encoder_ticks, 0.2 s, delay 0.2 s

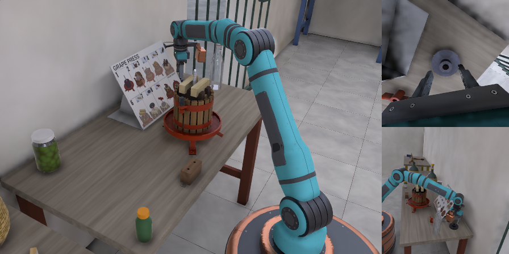R joints 13 36 69 0 74 107, 967 -207 62, 0 0 -100, 87 -50 0, 61. Camera -298 899 837, 61 -58 -55, -67 -74 4
2194,2455,2837,2048,2895,3266,61

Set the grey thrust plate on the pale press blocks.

2194,2461,2854,2048,2873,3266,61
